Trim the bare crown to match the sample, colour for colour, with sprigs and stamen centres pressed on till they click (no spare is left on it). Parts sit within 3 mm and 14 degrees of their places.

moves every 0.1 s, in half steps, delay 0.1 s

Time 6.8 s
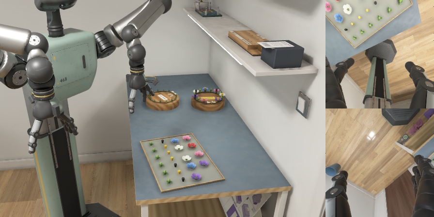C527 R411643471500600500561500580126t500425645i523574647m500574647r477574647e337552481 L474663571500600500463500407100t500561646i523399630m500443647r477399630e499565636

L513584566501470498500t500494499m500511500
L515584566500472500500t500493499m500511500
L515586566500472500500t500492499m500511500
L515586566501470498500t500491500m500512500
L515584566501470498500t500491500m500512500e511584559
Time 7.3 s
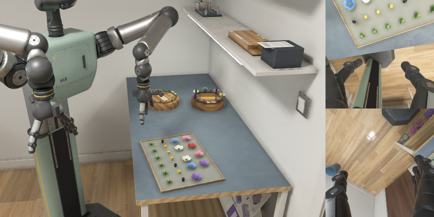C527 R411643471500600500561500580126t500425645i523574647m500574647r477574647e337551481 L479687588499600500490500401074t500552645i523399630m500460647r477399630e507583648

L514584564500472500500t500491500m500512500e504590569
L513582561500472500500t500491500m500512500e495584565
L512576557501470498500t500491500m500511500e488578561
L509562544501472498500t500490500m500505500e487564548
L505548526501478498500t500489500m500504500e488544528
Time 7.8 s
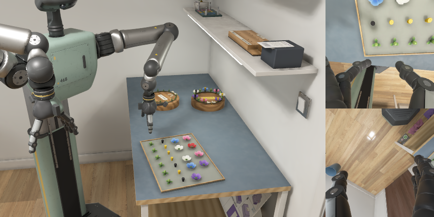C527 R411643471500600500561500580126t500425645i523574647m500574647r477574647e337552481 L483711605499600500519500402045t500540645i523399630m500477647r477399630e508606665

L503532513499486498500t500488500
Lt500488500m500502500
L498500499500498500500t500497500m500502500
Lt500493498i500501500m500514495r500501500
Lt500499500i500499499m500501500r500499499
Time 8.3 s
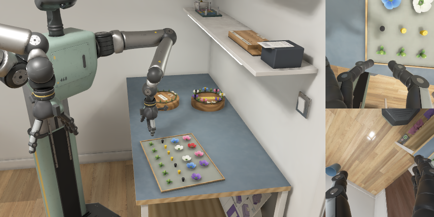C527 R411643471500600500561500580126t500425645i523574647m500574647r477574647e337551481 L485718608500600500530500405026t500525645i523398630m500481647r477399630e506612670

Lt500496500m500497501
Lt500497501
L498496501t500493498i500499499m500510496r500499499
Lt500499500i500498498m500499500r500498498
L498498499t500499501i500497497r500497497
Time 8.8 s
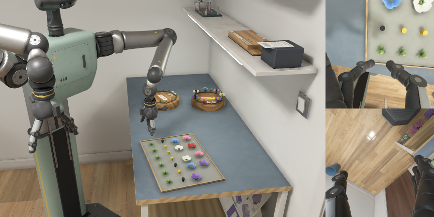C527 R411643471500600500561500580126t500425645i523574647m500574647r477574647e337551481 L484718608500600500530500405019t500521645i523400631m500484646r477400631e506612670

Lt500501501
hold
L498502501
L498522499500502500500
L499542498
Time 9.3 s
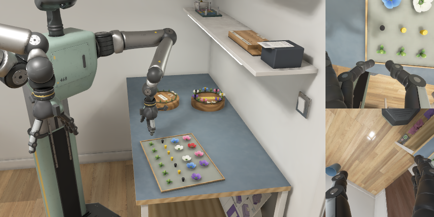C527 R411643471500600500561500580126t500425645i523574647m500574647r477574647e337551481 L484718608500600500530500405020t500520645i523400632m500482646r477400632e506612670

L499544498498502499500e500536494
L499536498498504499500
L498520501
hold
hold
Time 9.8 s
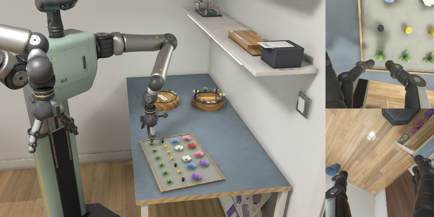C527 R411643471500600500561500580126t500425645i523574647m500574647r477574647e337552481 L484728607500600500528500404020t500520645i523400632m500482646r477400632e507618668

hold
L498518499501498498500
L498536499
L498530501
L499514502
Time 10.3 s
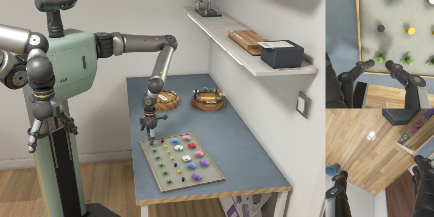C527 R411643471500600500561500580126t500425645i523574647m500574647r477574647e337552481 L484732607500600500529500404020t500520645i523400632m500482646r477400632e507621666

hold
L498500501
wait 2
Lt500498500i500497497m500501500r500497497
Lt500495500m500504500
hold
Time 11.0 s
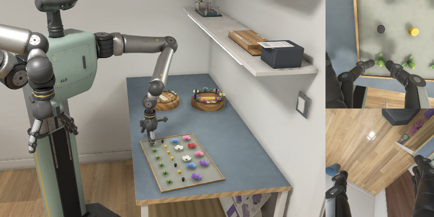C527 R411643471500600500561500580126t500425645i523574647m500574647r477574647e337552481 L484734607501600500529500404020t500520645i523400632m500482646r477400632e507622666

Lt500495500m500505500
Lt500495500m500505500
Lt500495500m500505500
Lt500498499i500497497m500503499r500497497
Lt500495497i500499499m500508496r500499499
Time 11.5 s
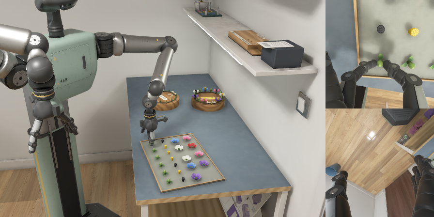C527 R411643471500600500561500580126t500425645i523574647m500574647r477574647e337552481 L484734607501600500529500404009t500514645i523401632m500488647r477401632e507622666

L498498501t500492496i500503503m500512494r500503502
L498488501i500506504m500511495r500505504
L499476504500498500500t500491497i500506505m500511496r500506504
L500466516500490500500i500506505r500504503
L501462535500482500500i500507504
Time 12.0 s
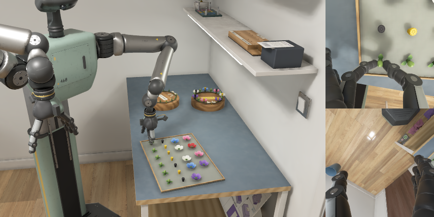C527 R411643471500600500561500580126t500425645i523574647m500574647r477574647e337552481 L484732608501600500529500404007t500514645i523407637m500489646r477409638e507621667

L505470568498474499500i500504503m500512495
L507478597500466500500
L508484610500458500500
L508486610500452500500
L506488607500450500500
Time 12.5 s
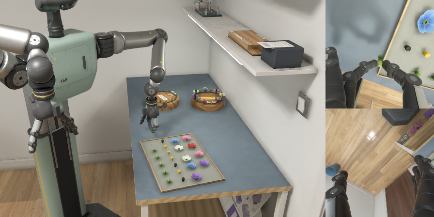C527 R411643471500600500561500580126t500425645i523574647m500574647r477574647e337552481 L487724628501600499555499416007t500513645i523412641m500488646r477410640e491617693

L506488607500450500500
L508488608500450500500
L506488607502450501500r500501501e388498555
L508488610502448501500e391502543
L508488608500450500500e400498531
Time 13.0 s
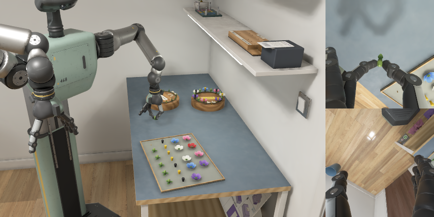C527 R411643471500600500561500580126t500425645i523574647m500574647r477574647e338552481 L490721658500600499587499451007t500513645i523412641m500488646r477411640e459615716

L508488608500450500500e416492521
L508488610502450501500e428496514
L508486610502450501500
L507486605502450501500
L506488607502450501500e464498503
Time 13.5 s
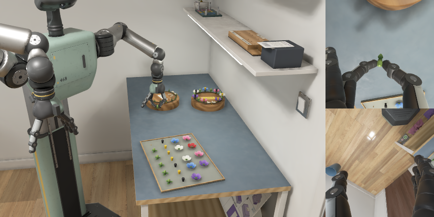C527 R411643471500600500561500580126t500425645i523574647m500574647r477574647e338551481 L493718688500600499600500498007t500513645i523412641m500488646r477412640e436614722

L508488608501448498500e474488503
L508486608501448498500e487472501
L508486610502450501500e500482500
L508488608502450501500e504500501
L508486608502450499500
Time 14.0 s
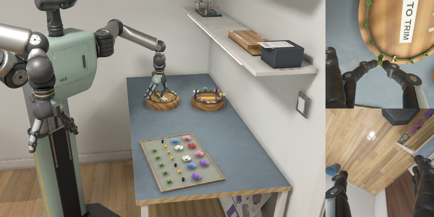C527 R411643471500600500561500580126t500425645i523574647m500574647r477574647e338551481 L496715718500600499589501545007t500513645i523412641m500488646r477412640e431610722

L506486607502452499500e519488499
L506486607500454500500e536484497
L508486608500460500500
L507492603502466501500
L504508584502474501500
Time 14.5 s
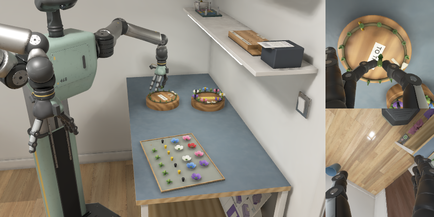C527 R411643471500600500561500580126t500425645i523574647m500574647r477574647e338552481 L500712748500600498561501579007t500513645i523412641m500488646r477412640e438609722

L503522557502482499500
L501522527
L498516508
hold
L496500499
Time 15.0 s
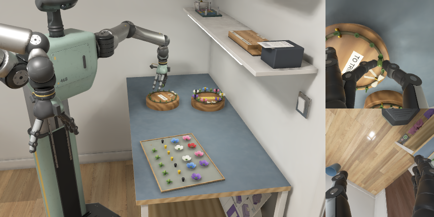C527 R411643471500600500561500580126t500425645i523574647m500574647r477574647e338552481 L501717761500600499549501587007t500513645i523412641m500488646r477412640e448613720

hold
hold
L502506501502498501500
L506514502
L506512502
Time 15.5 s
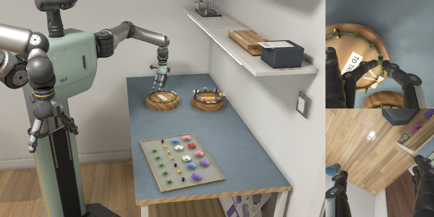C527 R411643471500600500561500580126t500425645i523574647m500574647r477574647e338552481 L501718762500600500548500587007t500513645i523412641m500488646r477412640e448613720

L500506500
L498506499
L496506499
L498504499
hold
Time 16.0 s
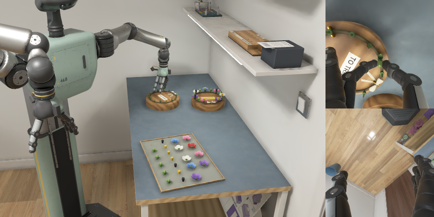C527 R411643471500600500561500580126t500425645i523574647m500574647r477574647e338552481 L502721762500600500548500588007t500513645i523412641m500488646r477412640e450615719

hold
Lt500494498m500510496
Lt500496498i500499499m500508497
L496502501t500494498m500510496
L496506501
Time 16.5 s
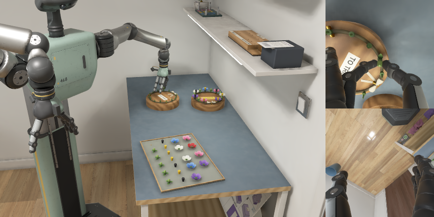C527 R411643471500600500561500580126t500425645i523574647m500574647r477574647e338552481 L503721762500600500548500588007t500513645i523412641m500488646r477412640e451615719

L498508499t500493497
L498510501i500497498
L498512501t500492496m500512495
L498514501t500490496m500515494
Lt500488495m500517493
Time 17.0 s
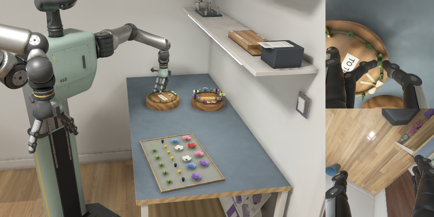C527 R411643470500600500561500580126t500425645i523574647m500574647r477574647e338552481 L503722762500600501548499588007t500513644i523415642m500489645r477412640e452616718

Lt500487495m500519492
Lt500485493m500521490
hold
L498508501t500491497i500498499m500513495
L498500501t500499500i500499500m500503500
L496494501t500501500m500500501
L496494501t500501500m500499500
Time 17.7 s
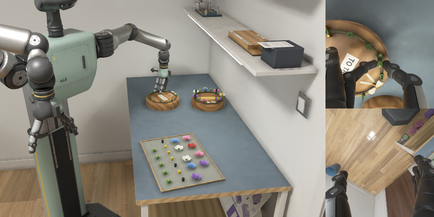C527 R411643471500600500561500580126t500425645i523574647m500574647r477574647e338552481 L503722762500600500548500588008t500514644i523414642m500488646r477412640e452616719

L496488501
L496470501t500501500m500500499
L496458493t500504500i500497498m500498499r500498499
L496460476500496500500i500493496m500497500r500495497e473484507
L496470453500490500500t500504500i500494496m500496501r500494495e460492510
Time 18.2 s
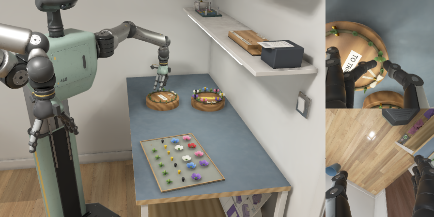C527 R411643471500600500561500580126t500425645i523574647m500574647r477574647e338552481 L502716761500600501548499588012t500516644i523415643m500486645r477410640e449613719

L494484422498488499500i500490493m500497501r500495496e447496511
L492498400500488500500r500492494e445504510
L492504392500486500500i500493494m500498501r500491493e459494508
L491506394498486499500t500501500i500495496e472492503
L491506394498486499500
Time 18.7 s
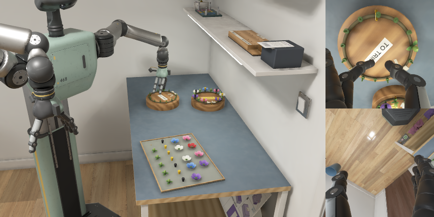C527 R411643471500600500561500580126t500425645i523574647m500574647r477574647e338552481 L500714737500600501537499593019t500519645i523405635m500482646r477400631e436611722

L492506392498486499500i500496496
L491506394498488499500i500496496r500499499
L491508396498488499500i500496496e500518500
L491506394500486500500i500498498e511522499
L491506394500486500500e525502498
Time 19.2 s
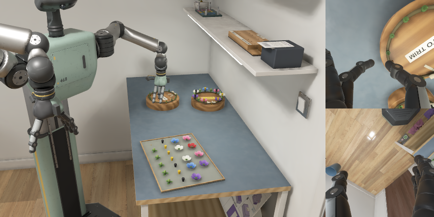C527 R411643471500600500561500580126t500425645i523574647m500574647r477574647e338552481 L498716708501600500524499597020t500520645i523403634m500482647r477399630e433613722

L491506394498488499500e545486495
L489506394498488501500i500496497r500498498e547496494
L492506392498486499500e555508490
L493506395500486500500i500495496e563512488
L491506396500486500500i500496496e571512484
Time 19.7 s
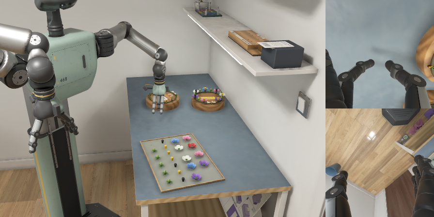C527 R411643471500600500561500580126t500425645i523574647m500574647r477574647e338551481 L496718678501600501512499599020t500520645i523402633m500482647r477399631e444613721

L491506394498486499500i500496496
L491506394498486499500
L491506394500486500500i500498498
L491506394500488500500
L493506397498488499500
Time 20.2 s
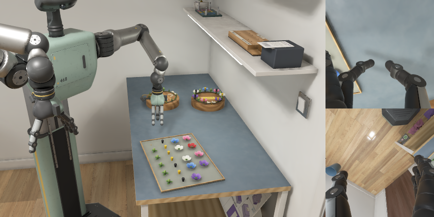C527 R411643471500600500561500580126t500425645i523574647m500574647r477574647e338552481 L493720648500600501499499600020t500520645i523402633m500482647r477399631e468615712

L493506397498486499500
L491506396500486500500i500495495
L491506394500486500500e598502390
L492506392498486499500e586498386
L493506395498486499500
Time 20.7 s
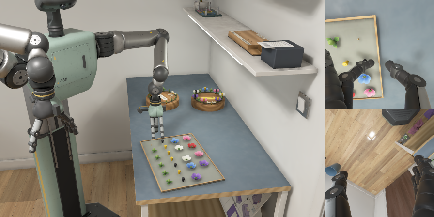C527 R411643471500600500561500580126t500425645i523574647m500574647r477574647e338552481 L491723619500600500486500599020t500520645i523402633m500482647r477399631e496616686

L492506400500486500500
L492506407500488500500
L494510422498488499500
L496516447498490499500
L495518472498492499500
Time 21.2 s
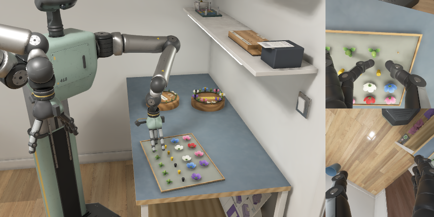C527 R411643470500600500561500580126t500425645i523574647m500574647r477574647e337551481 L489726594500600500474500597020t500520645i523402633m500482647r477399631e510619657

L498510491
hold
L499498502
hold
L498506499e502498492
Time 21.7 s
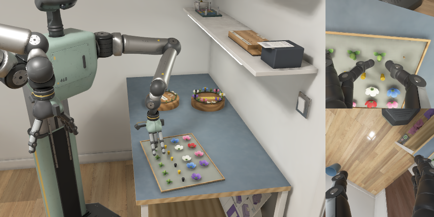C527 R411643471500600500561500580126t500425645i523574647m500574647r477574647e337552481 L489728592500600500472501596020t500520645i523402633m500482647r477399631e511620652

L500526500
L500536500500502500500
L499526502
L499512502
hold
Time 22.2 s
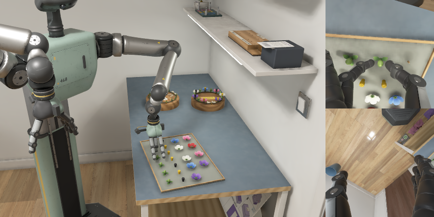C527 R411643471500600500561500580126t500425645i523574647m500574647r477574647e337552481 L489734591500600500472500596020t500520645i523402633m500482647r477399631e511623650

hold
Lm500501500r500498498
Lt500496500m500505500
hold
Lm500505500r500498498
Lt500496501m500505500
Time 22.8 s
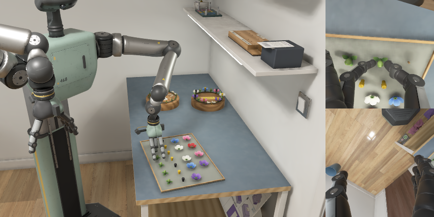C527 R411643471500600500561500580126t500425645i523574647m500574647r477574647e337552481 L489734591500600500472500596014t500517645i523402633m500486647r477399631e511623651

Lt500496501m500504500
Lt500495500
Lt500498499i500496496m500505498r500498498
Lt500495497i500498498m500510495r500501500
Lt500492496i500502501m500515493r500504503
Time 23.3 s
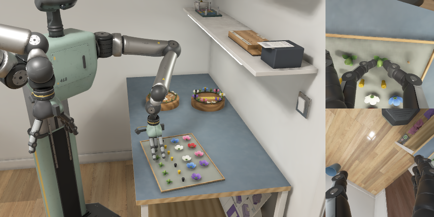C527 R411643471500600500561500580126t500425645i523574647m500574647r477574647e337552481 L489734591500600500472501596010t500515646i523402633m500488647r477400632e511623651

Li500504503r500506504
L498490501t500494498i500504503m500510496r500505503
L498478501t500496499m500507498r500501501
L498468514500498500500i500498499r500497498
L498464531i500496497r500495496
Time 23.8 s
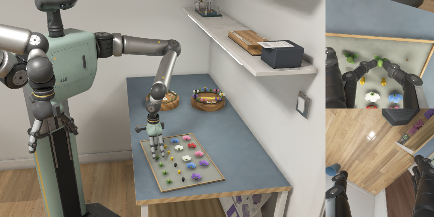C527 R411643471500600500561500580126t500425645i523574647m500574647r477574647e337552481 L489731592501600500472501596009t500515645i523410640m500488647r477411640e511622651

L494468561500496500500m500507497r500496497
L492478591500496500500
L494486608500496500500i500500499r500496497
L494488608500494500500i500501501
L492488608i500503502
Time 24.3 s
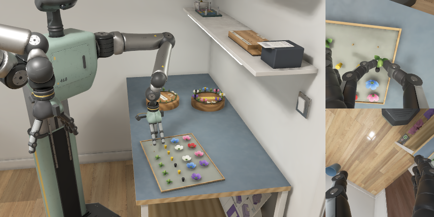C527 R411643471500600500561500580126t500425645i523574647m500574647r477574647e337552481 L488725613501600499469501595009t500515645i523407637m500488647r477409638e504618673

L492490606502496501500
L494490606502496501500i500501500
L492488606500496500500i500501500
L492488606500494500500i500502501e380496586
L492490606
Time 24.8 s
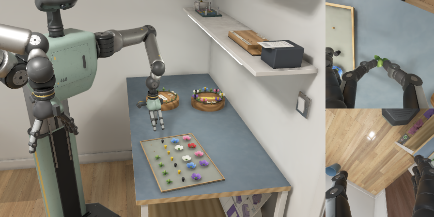C527 R411643471500600500561500580126t500425645i523574647m500574647r477574647e337552481 L487722643500600499465501594009t500515645i523410639m500488647r477408638e479615705

L492490608502496501500
L492490608502494501500m500508497
L494490606500494500500m500507497e390490533
L495490604500496500500e401492523
L492488606500496500500e413484514
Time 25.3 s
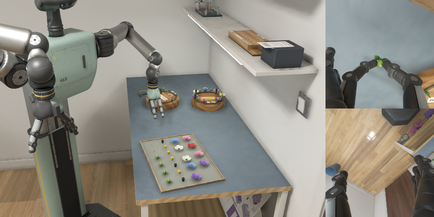C527 R411643471500600500561500580126t500425645i523574647m500574647r477574647e338552481 L487719672500600499460501592009t500515645i523412640m500489647r477408638e446613720

L492488606502496499500e428482508
L494490606502496499500e441488503
L495490604500494500500e448490501
L492488606500494500500
L492488606502496501500
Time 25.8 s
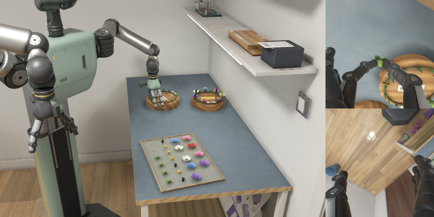C527 R411643471500600500561500580126t500425645i523574647m500574647r477574647e338552481 L486717702500600499456501590009t500515645i523412640m500488647r477408638e426610723

L494488608502496499500
L492490606502494499500e486492498
L492490606e496496499
L492488606500496500500e506494500
L494490606500494500500
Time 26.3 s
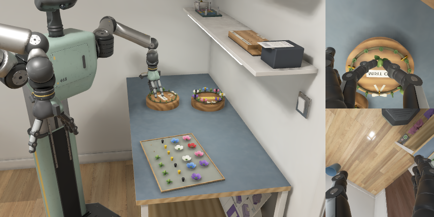C527 R411643471500600500561500580126t500425645i523574647m500574647r477574647e338552481 L485714732500600500453500588009t500515645i523412640m500488647r477408638e421606722

L495492604
L494504585502496499500
L494520561
L496524530502498501500
L497520510
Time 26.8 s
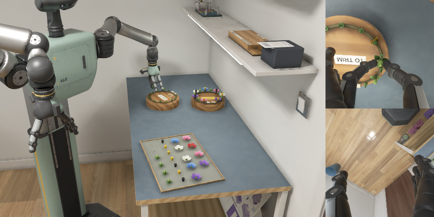C527 R411643471500600500561500580126t500425645i523574647m500574647r477574647e338552481 L484716754500600500450500586009t500515645i523412640m500488647r477408638e427606722

L498510499
L497502497
hold
hold
L498498499500490500500
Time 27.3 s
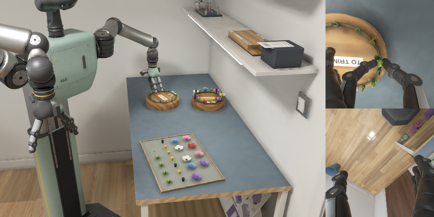C527 R411643471500600500561500580126t500425645i523574647m500574647r477574647e338552481 L484718755500600501449499586009t500515645i523412640m500488647r477408638e429608722

L498500499500482500500
L500500500501476498500
L498500499499472498500
L498498499498476499500
L498498501500482500500
